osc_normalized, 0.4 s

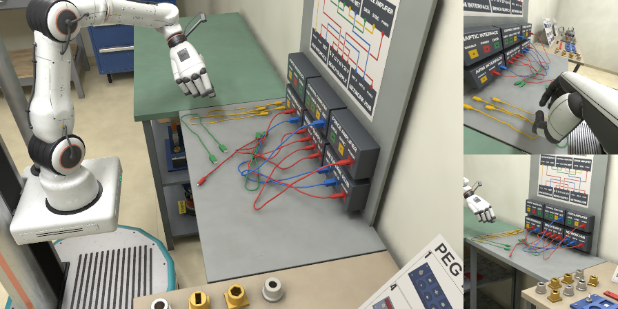R 531 241 99, 40 0 -91, 3 -100 1, 3, tips 24 49 155, 26 84 157, 9 62 105, -14 57 94, -30 56 85. Base. Camera 428 -953 775, 11 78 -62, 99 -16 -3

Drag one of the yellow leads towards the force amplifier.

[-0.077, 0.203, -0.289, 0.000, 0.000, 0.000, 0.96, 0.000, 0.000, 0.000, 0.000, 0.000, 0.000, 0.000, 0.000, 0.000, 0.000, 0.000, 0.000, 0.000, 0.000, 0.000, 0.000, 0.000, 0.000]
